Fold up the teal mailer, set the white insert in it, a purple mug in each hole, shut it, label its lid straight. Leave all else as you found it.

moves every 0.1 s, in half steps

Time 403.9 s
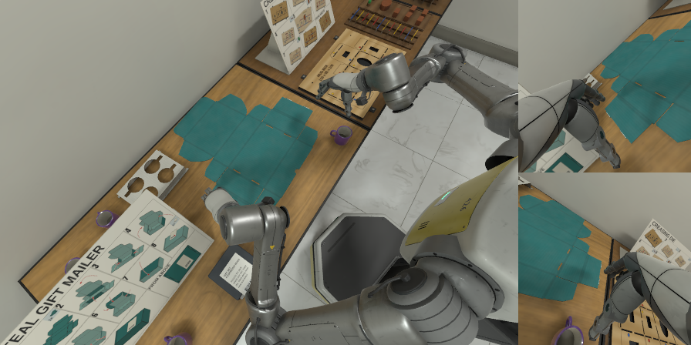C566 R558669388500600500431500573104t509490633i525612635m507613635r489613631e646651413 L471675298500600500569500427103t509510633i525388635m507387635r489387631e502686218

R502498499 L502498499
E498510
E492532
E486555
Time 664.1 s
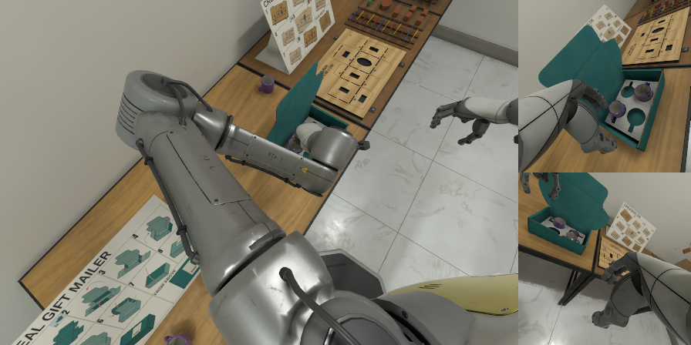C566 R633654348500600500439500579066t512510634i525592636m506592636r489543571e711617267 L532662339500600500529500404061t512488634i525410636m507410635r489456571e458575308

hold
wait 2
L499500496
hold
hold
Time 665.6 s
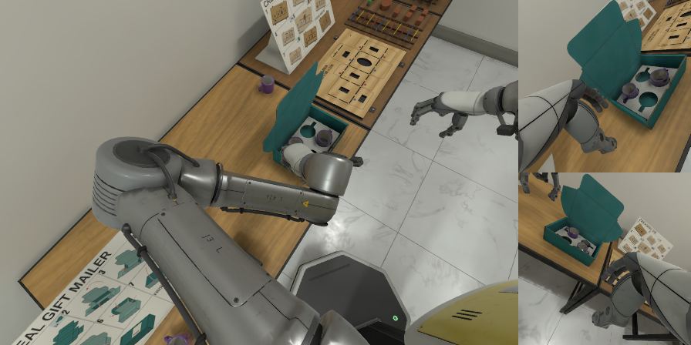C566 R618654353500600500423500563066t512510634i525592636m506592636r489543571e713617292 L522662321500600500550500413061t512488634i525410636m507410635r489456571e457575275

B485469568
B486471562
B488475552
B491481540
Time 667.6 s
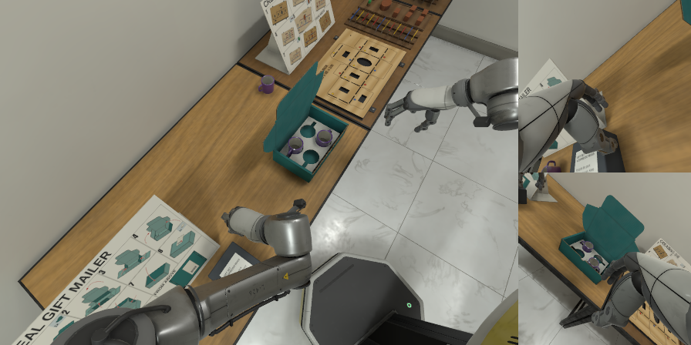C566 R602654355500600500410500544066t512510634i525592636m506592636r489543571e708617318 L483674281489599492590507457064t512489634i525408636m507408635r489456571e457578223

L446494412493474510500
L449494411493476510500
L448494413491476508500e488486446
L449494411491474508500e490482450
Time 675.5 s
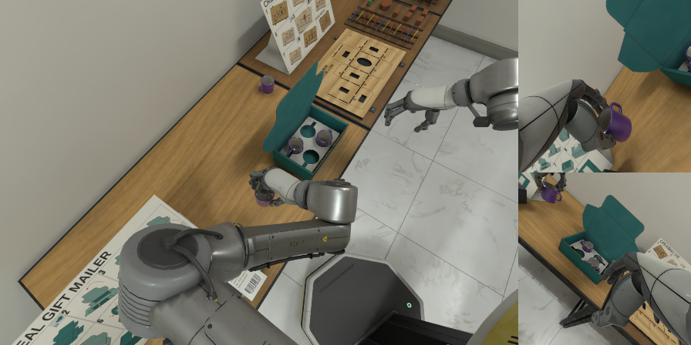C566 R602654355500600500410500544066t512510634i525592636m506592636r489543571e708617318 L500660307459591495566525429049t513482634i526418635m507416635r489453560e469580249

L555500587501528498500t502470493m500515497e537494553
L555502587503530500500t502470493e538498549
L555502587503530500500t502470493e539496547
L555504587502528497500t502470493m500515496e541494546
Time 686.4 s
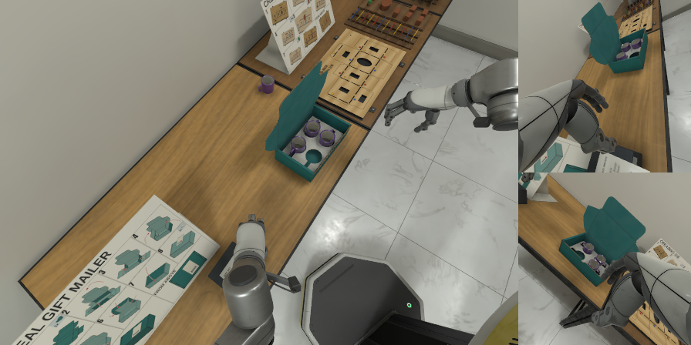C566 R602654355500600500410500544066t512510634i525592636m506592636r489543571e708617318 L494666272500600501508501400060t512488634i525411635m507411635r489457571e454574180

Le497490510
hold
L501496498
R502486497e499490502 L501488498e500492500
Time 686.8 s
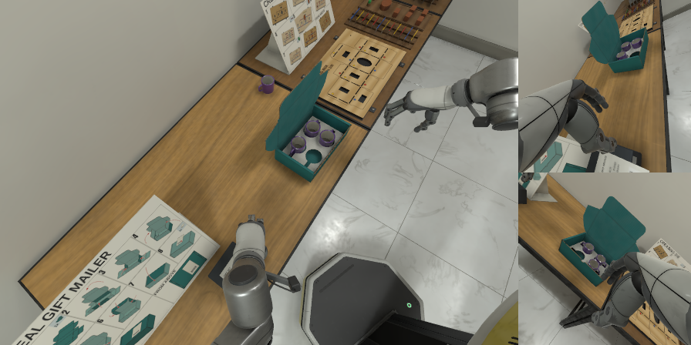C566 R602654355500600500410500544066t512510634i525592636m506592636r489543571e708617318 L494666272500600500508500400060t512488634i525411635m507411635r489457571e454572181

R501470498e498474503 L501472498e500476500
R501458498e498462503 L501458498e499462502
R501456498e498458503 L501456498e499456502
R501462498e497460500 L501460498e500460503
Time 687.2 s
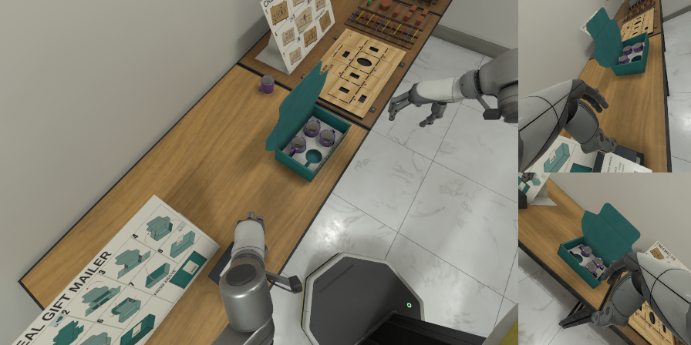C566 R602646355500600500410500544066t512510634i525592636m506592636r489543571e708609318 L494658272500600500508500400060t512488634i525411635m507411635r489457571e454565181

R501474498e497472500 L501474498e500472503
L501490498e499490504
hold
hold
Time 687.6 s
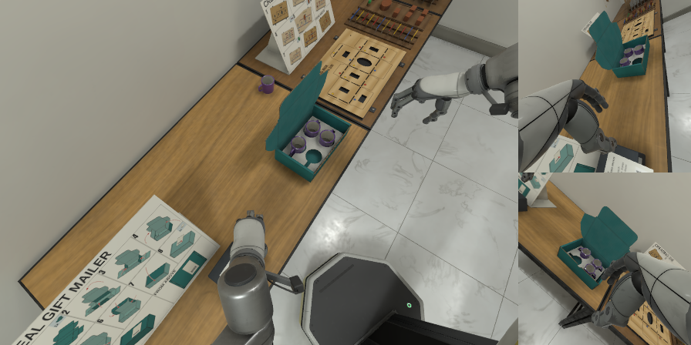C566 R602643355500600500410500544066t512510634i525592636m506592636r489543571e708606318 L494655272500600500508500400060t512488634i525411635m507411635r489457571e454562181

hold
hold
B501498501
B504493505
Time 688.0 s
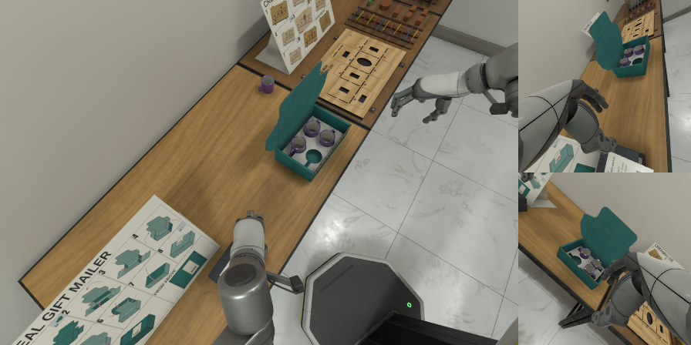C566 R602642355500600500410500543066t512510634i525592636m506592636r489543571e708606318 L494655272500600500509500400060t512488634i525411635m507411635r489457571e454562181

B508484510
B513474515
B518465520
B522457524
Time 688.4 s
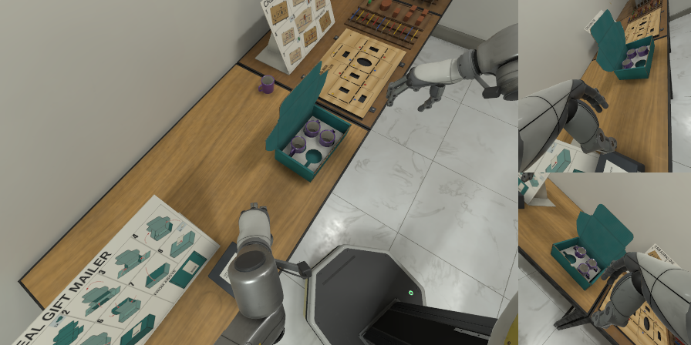C566 R601643367500600500408500539066t512510634i525592636m506592636r489543571e709606333 L497655278500600500514500401060t512488634i525411635m507411635r489457571e461562185

B525451528
L501498498 B528447531
B530444533
B531442533
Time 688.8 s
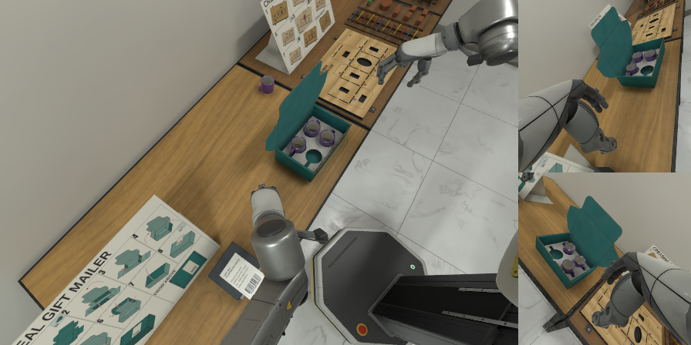C566 R598643390500600500405500530066t512510634i525592636m506592636r489543571e709606365 L503655291500600500523500403060t512488634i525411635m507411635r489457571e476562195

B531442533
B530444533
B528447531
B525452528
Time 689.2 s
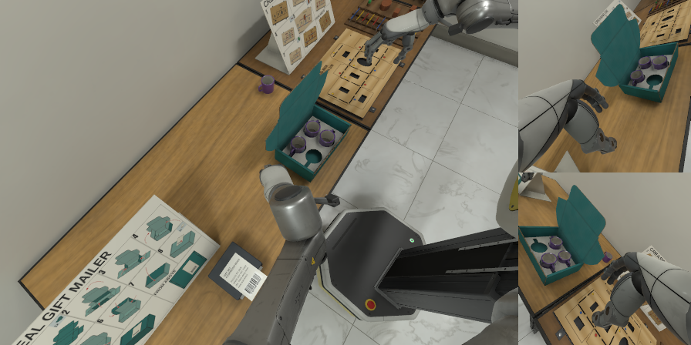C566 R593643413500600500402500520066t512510634i525592636m506592636r489543571e706606399 L509655305500600500532500405060t512488634i525411635m507411635r489457571e491562206

B521459524
B517466519
B513474514
B508484510
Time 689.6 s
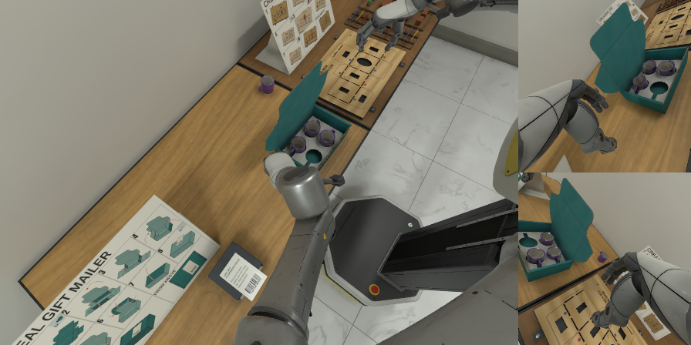C566 R590643425500600500401500515066t512510634i525592636m506592636r489543571e702606420 L511655313500600500538500407060t512488634i525411635m507411635r489457571e499561214

hold
hold
hold
hold
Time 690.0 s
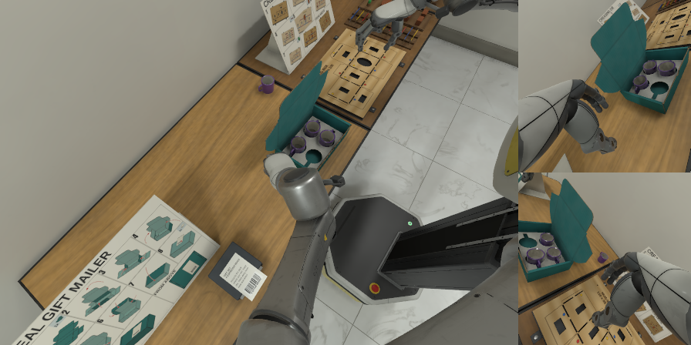C566 R589642425500600500401500514066t512510634i525592636m506592636r489543571e701606422 L511655312500600501538500407060t512488634i525411635m507411635r489457571e500561215

hold
hold
hold
hold
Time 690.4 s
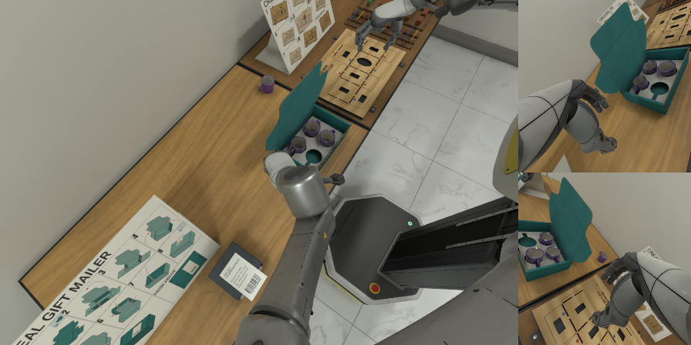C566 R589643426500600500401500515066t512510634i525592636m506592636r489543571e701606422 L511655313500600500538500407060t512488634i525411635m507411635r489457571e500562215

hold
R481504501
R459512507
R435518512
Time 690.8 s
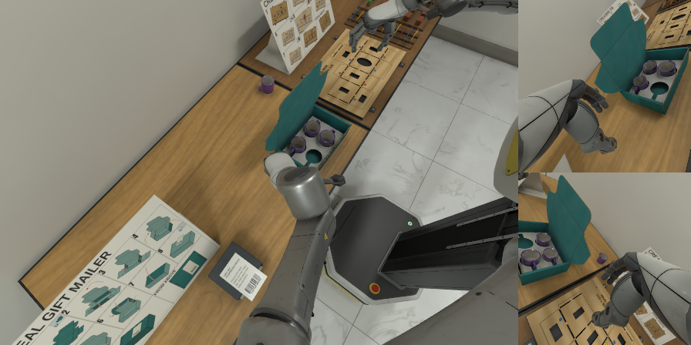C566 R583645426500600500401500515066t512510634i525592636m506592636r489543571e697608423 L511655313500600500538500407060t512488634i525411635m507411635r489457571e500562215

R419524514
R409526513
R404526514501498502500
R403526515
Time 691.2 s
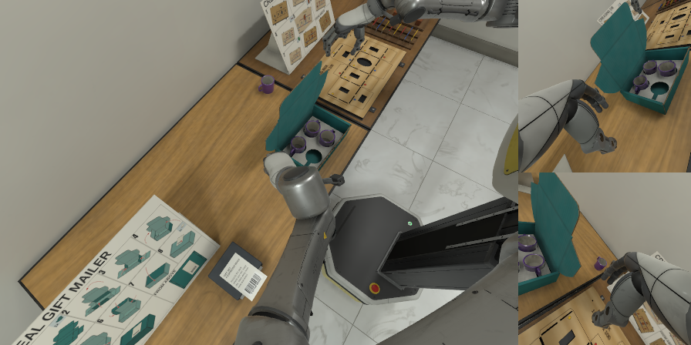C566 R562651430501600500401501513066t512510634i525592636m506592636r489543571e677614425 L511655313500600500538500407060t512488634i525411635m507411635r489457571e500562215

R403526515
R403528515501500502500
R403528515
R403526515
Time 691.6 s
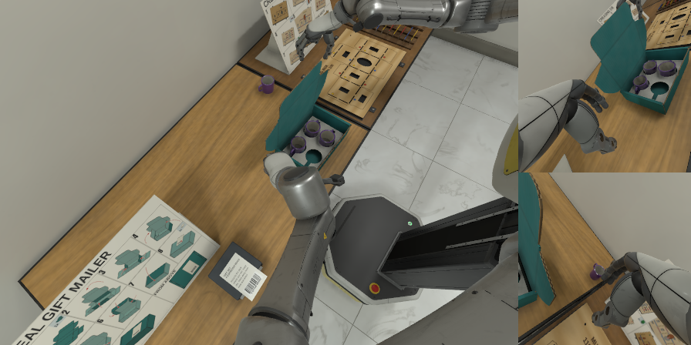C566 R540658433501600499401501513066t512510634i525592636m506592636r489543571e655617424 L511655313500600500538500407060t512488634i525411635m507411635r489457571e500561215

R403526515
R403528515501498502500
R403528515
R404528517502500503500
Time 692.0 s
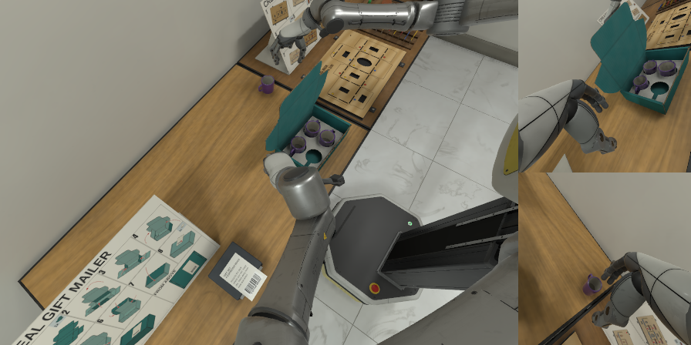C566 R518664437501600499401502512066t512510634i525592636m506592636r489543571e632616421 L511655313500600500538500407060t512488634i525411635m507411635r489457571e500561215

R408534516
R423548513502500503500
R443562509
R467560506
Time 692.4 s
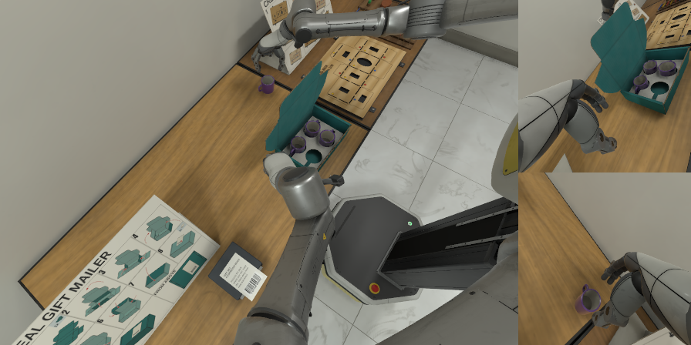C566 R502676439501600499401501512066t512510634i525592636m506592636r489543571e612612413 L510655313500600500538500407060t512488634i525411635m507411635r489457571e500561215

R490548503
R501528502
hold
hold
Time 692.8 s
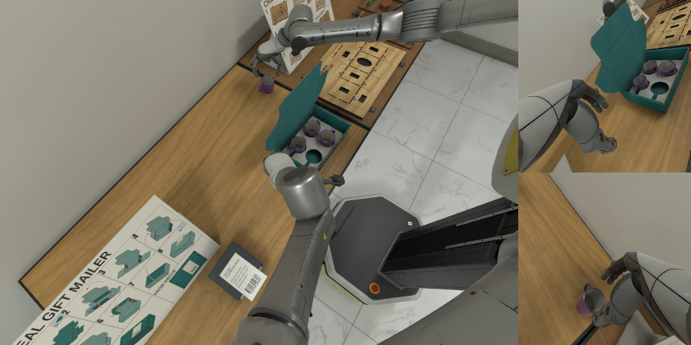C566 R501681439500600500401500512066t512510634i525592636m506592636r489543571e608612409 L511655313500600500538500407060t512488634i525411635m507411635r489457571e500561215

hold
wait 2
R506496501
R507496503
hold
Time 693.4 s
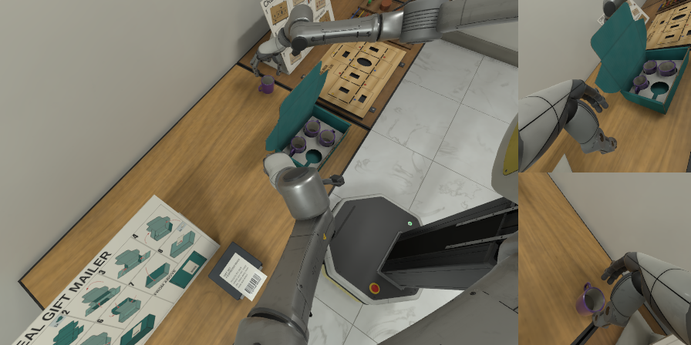C566 R502681440500600500401500512066t512510634i525592636m506592636r489543571e608612409 L511655313500600500538500407060t512488634i525411635m507411635r489457571e500561215

hold
hold
R504512499
R504526499
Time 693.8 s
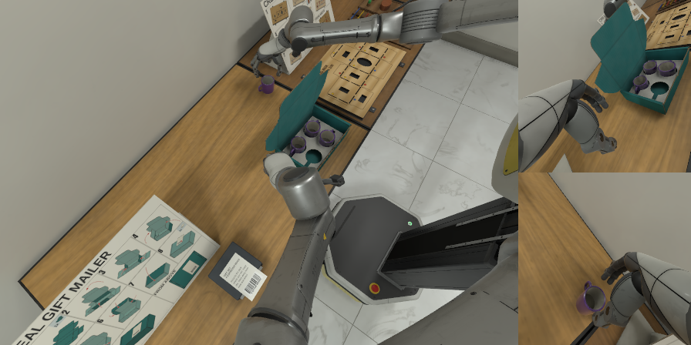C566 R502683440500600500401500512066t512510634i525592636m506592636r489543571e608612409 L511655313500600500538500407060t512488634i525411635m507411635r489457571e500561215

R503532498
R502530499
R503528500
R504524499
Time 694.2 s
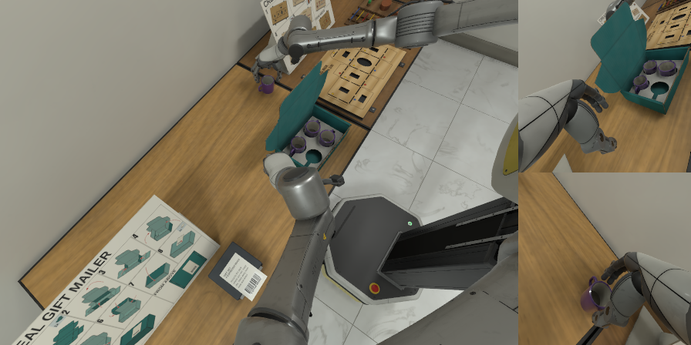C566 R502690440500600500401500512066t512510634i525592636m506592636r489543571e604612405 L510655313500600500538500407060t512488634i525411635m507411635r489457571e500561215

R504512499
hold
hold
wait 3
R505496497
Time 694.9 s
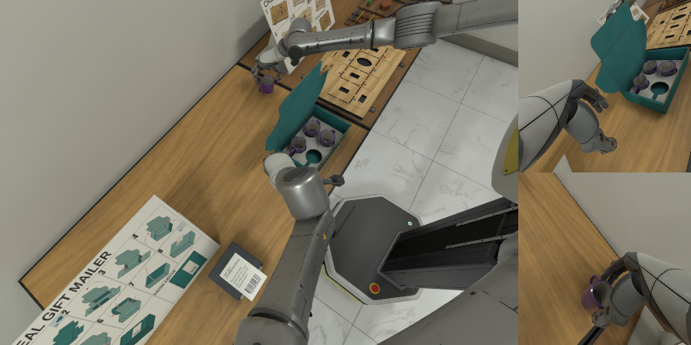C566 R502691440500600500401500512066t512510634i525592636m506592636r489543571e603612404 L511655313500600500538500407060t512488634i525411635m507411635r489457571e500561215

hold
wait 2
Rt501504501i500498500m500496500
Rt501508501i500494500m500493500
Rt502510500i500491499m500490499
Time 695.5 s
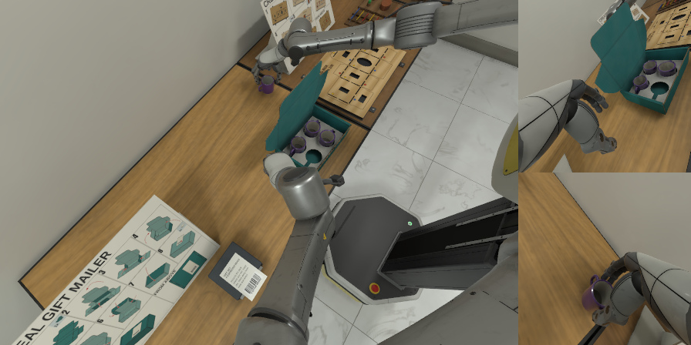C566 R502691440500600500401500512059t512514634i525589636m506588636r489543571e603612404 L511655313500600500538500407060t512488634i525411635m507411635r489457571e500561215

Rt502510500i500490500m500490500
Rt501504500m500498500
Rt500509499i500497500m500496499r500500499
Rt501521496i499493499m500492497r500500497
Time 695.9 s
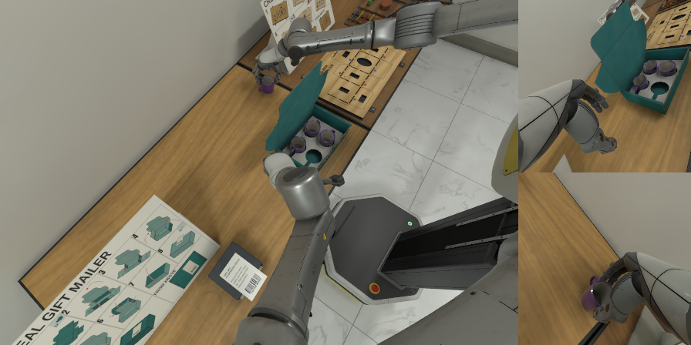C566 R502691440500600500401500512050t513517635i526584636m506583636r489543571e603612404 L511655313500600500538500407060t512488634i525411635m507411635r489457571e500561215

Rt502530493i499488498m500487496
Rt502528493i499487497r500500497
Rt502529493i498483497m500484496r500500497
Rt502529493r500500497
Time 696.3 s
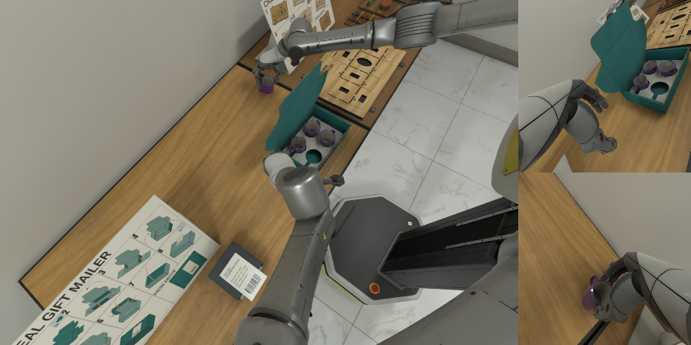C566 R502691440500600500401500512047t513519634i526583635m507582635r489543566e603612404 L511655313500600500538500407060t512488634i525411635m507411635r489457571e500561215

Rt502529492i498484497r500501497
Rt503530492r500501497
Rt503530492r500501497
Rt502530492r500501497
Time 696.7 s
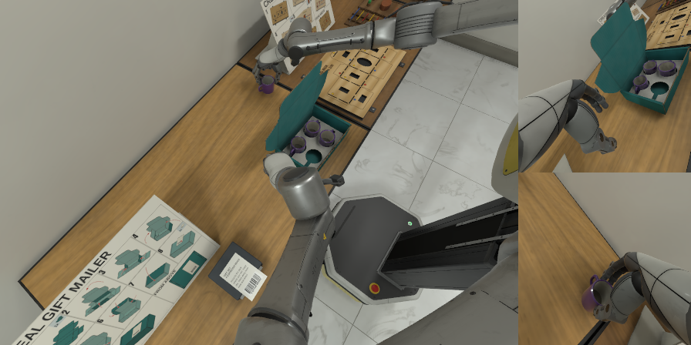C566 R502691440500600500401500512047t513519634i526583635m507582635r489545562e603612404 L511655313500600500538500407060t512488634i525411635m507411635r489457571e500561215

Rt502530492
R504484499t502530492r500501498
R504462499t502530492r500502499
R507436500t502530492
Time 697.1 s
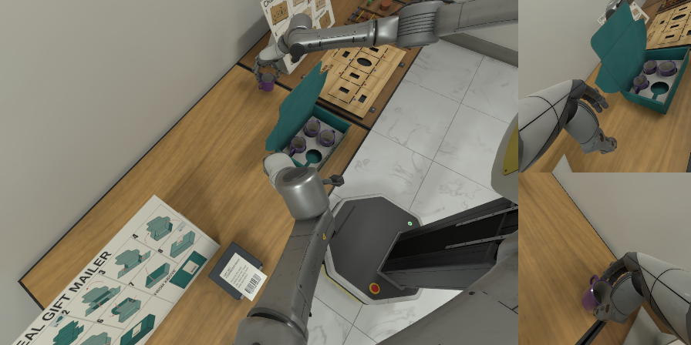C566 R502686440500600500401500512047t513519634i526583635m507582636r489547560e605613406 L510655313500600500538500407060t512488634i525411635m507411635r489457571e500561215

R513412498t502530492
R531406495500498500500t502530492
R559416493500496500500t502530492
R586442490497494500500t502530492e593510547
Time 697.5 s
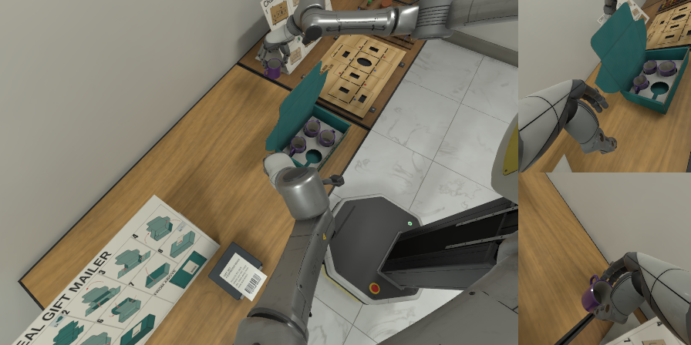C566 R511668439499600501401499510047t513519634i526583635m507582636r489547560e619614415 L510655313500600500538500407060t512488634i525411635m507411635r489457571e500561215

R604470487497494500500t502530492e604514539
R610490485497494500500t503530492
R613496486499494498500t503530492
R614498485498492497500t503529492
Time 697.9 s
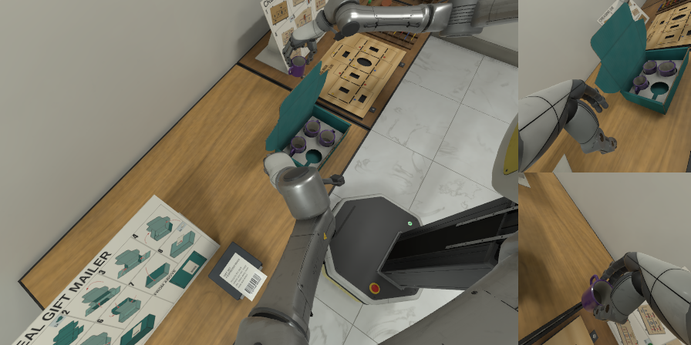C566 R534665436499600502400499506047t513519634i526583635m507582636r489547560e644618422 L511655313500600500538500407060t512488634i525411635m507411635r489457571e500561215

R613500483496492498500t503529493
R612498484497494500500t503530493
R613498483499494498500t503530493
R613500479499492498500t503530492
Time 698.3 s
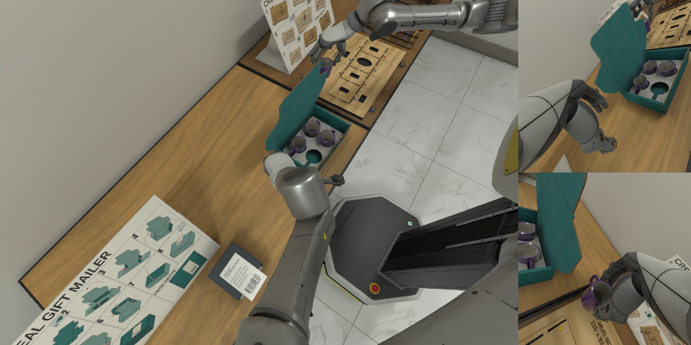C566 R558665432499600501400499501047t513519634i526583635m507582635r489547560e668618423 L511655313500600500538500407060t512488634i525411635m507411635r489457571e500561215

R608500469496492498500t503530492
R597500450496492498500t503530492
R580500430499492498500t503530492
R549500411499492498500t503530492
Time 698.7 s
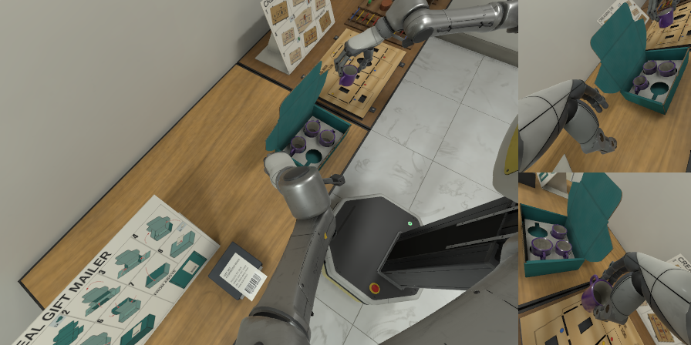C566 R578665420499600501400499495047t513519634i526583635m507582636r489547560e689615420 L511655313500600500538500407060t512488634i525411635m507411635r489457571e500562215

R513500397499494498500t503530493
R483500394499494498500t503530493
R462498395499492498500t503530493
R451498400500492500500t503530492
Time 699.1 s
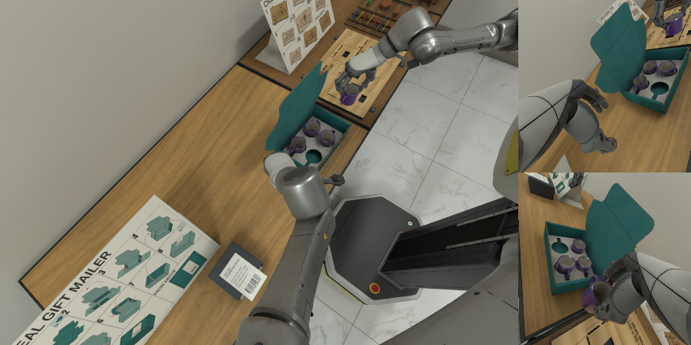C566 R573665397500600500400500490047t513519634i526583635m507582635r489547560e686624413 L511655313500600500538500407060t512488634i525411635m507411635r489457571e500562215

R448498402500494500500t503530492
R445496402497494500500t503530492
R443496403498492501500t503530492
R443496406500492500500t503530493
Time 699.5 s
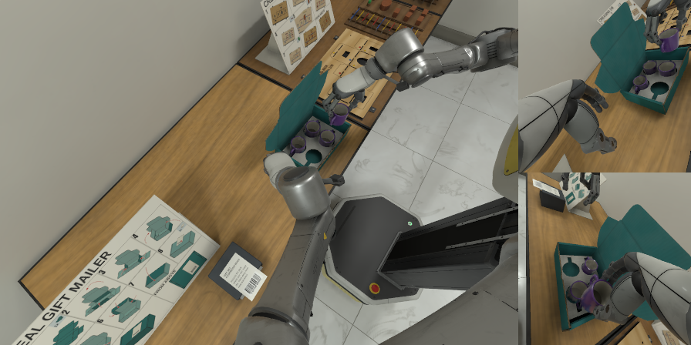C566 R560665376500600500401500485047t513519634i526583635m507582636r489547560e669634405 L511655313500600500538500407060t512488634i525411635m507411635r489457571e500562215

R445496406500494500500t503530493
R447500408498494501500t503530493
R447506412498494501500t503530492
R454522429501494502500t503530492
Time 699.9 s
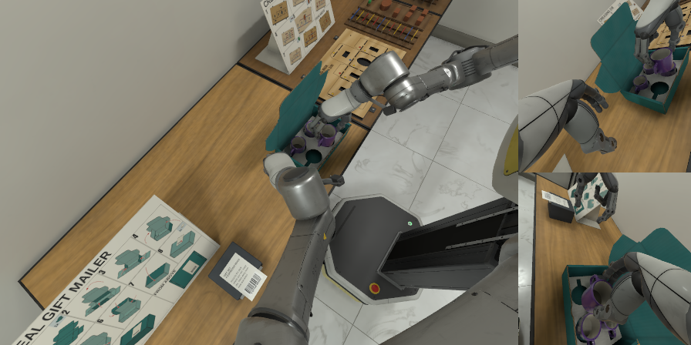C566 R548666356501600500402500481047t513519634i526583635m507582636r489547560e651641395 L511655313500600500538500407060t512488634i525411635m507411635r489457571e500562215

R467546454t503530492
R479556478498498501500t503530493
R491556494t503530493
R500542503t503530493
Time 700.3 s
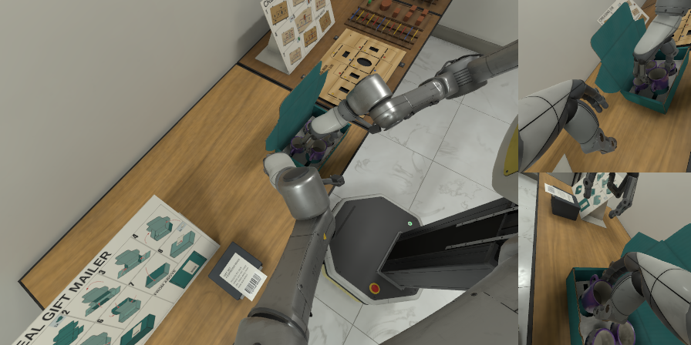C566 R543678352501600500402501479047t513519634i526583635m507582636r489547560e648643389 L511655313500600500538500407060t512488634i525411635m507411635r489457571e500562215

Rt503530492
Rt503530492
Rt503530493
Rt503530493
Rt503530493
R501500502t503530493
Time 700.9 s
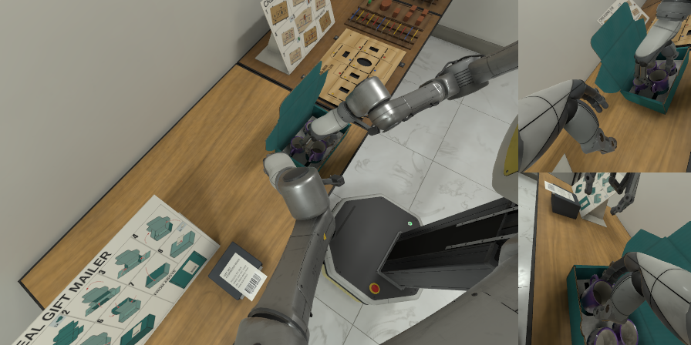C566 R544679352500600500402500479047t513519634i526583635m507582635r489547560e649643388 L511655313500600500538500407060t512488634i525411635m507411635r489457571e500562215

R501500504t503530493
Rt503530492
Rt503530492
Rt503530493
Rt503530493m500485495
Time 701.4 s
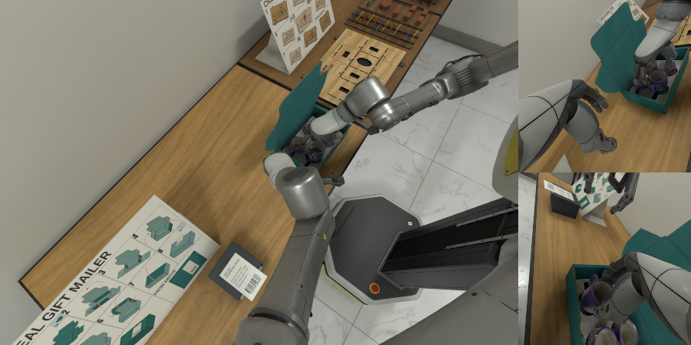C566 R543679352500600500402500479047t513519634i526583635m507582635r489547560e649643389 L511655313500600500538500407060t512488634i525411635m507411635r489457571e500562215

R503500500t503530493
R501510502500502497500t503530492
R500520503501504494500t503530493
R498522501t503530493
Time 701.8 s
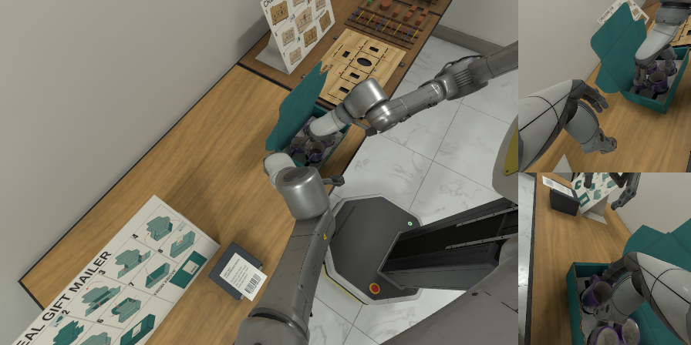C566 R543682353503600500402503481047t513519634i526583635m507582635r489547560e648644388 L511655313500600500538500407060t512488634i525411635m507411635r489457571e500562215

R500522500t503530493
R504522499t503530493
R504522499t503530493
R503520500t503530493
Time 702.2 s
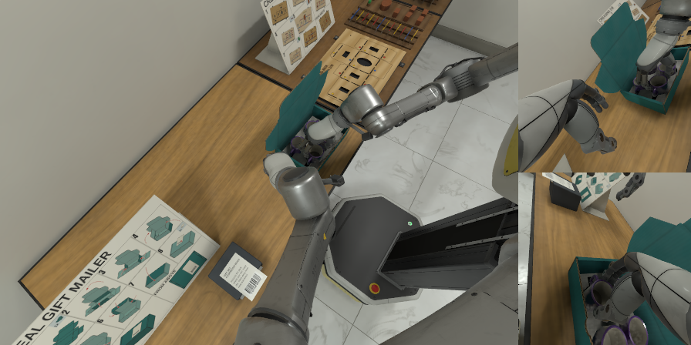C566 R543687353503600500402503481047t513519634i526583635m507582635r489547560e649644386 L511655313500600500538500407060t512488634i525411635m507411635r489457571e500562215

R501520502t503530493
Rt503530493
R503502500t503530493
Rt503530493
